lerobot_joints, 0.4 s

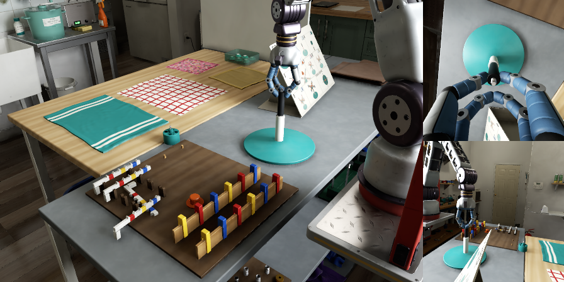R joints 27 24 114 0 42 -46, 661 -219 1054, 0 1 -100, 95 32 0, 14, tips 19 -14 145, 18 16 146, -18 4 143, -18 -5 142. Torso joints 511. Base. Camera 78 735 1499, 60 -63 -49, -74 -67 -4
{"j1.pos": 26.7, "j2.pos": 24.5, "j3.pos": 114.2, "j4.pos": 0.3, "j5.pos": 41.7, "j6.pos": -45.9, "grip.pos": 11, "thumb_x.pos": 18.6, "thumb_y.pos": -14.0, "thumb_z.pos": 145.5, "index_x.pos": 18.4, "index_y.pos": 15.5, "index_z.pos": 145.8, "middle_x.pos": -18.4, "middle_y.pos": 4.4, "middle_z.pos": 142.6, "ring_x.pos": -18.4, "ring_y.pos": -4.7, "ring_z.pos": 142.4, "t1.pos": 511.5, "forward.pos": 0.0, "left.pos": 0.0, "turn_left.pos": 0.0}

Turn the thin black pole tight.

{"j1.pos": 27.6, "j2.pos": 23.0, "j3.pos": 116.6, "j4.pos": 0.6, "j5.pos": 41.0, "j6.pos": 6.1, "grip.pos": 0, "thumb_x.pos": 18.6, "thumb_y.pos": 18.8, "thumb_z.pos": 125.7, "index_x.pos": 18.4, "index_y.pos": -30.3, "index_z.pos": 113.8, "middle_x.pos": -18.4, "middle_y.pos": -30.4, "middle_z.pos": 115.7, "ring_x.pos": -18.4, "ring_y.pos": 30.0, "ring_z.pos": 115.7, "t1.pos": 511.5, "forward.pos": 0.0, "left.pos": -0.2, "turn_left.pos": 0.0}
